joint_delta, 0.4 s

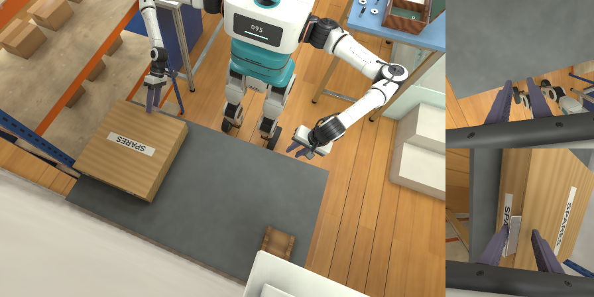R joints 90 84 -117 122 -145 39 -27, 494 -372 897, 67 4 -74, 74 4 67, 48. L joints 105 63 -102 92 -70 85 28, 474 319 1013, -1 -26 -97, 0 -97 26, 30. Torso joints 393. Base. Camera 962 261 1983, -36 -19 -91, -44 90 -2

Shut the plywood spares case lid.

R496500500499495497503514 L500500500500500500500540 B500500500
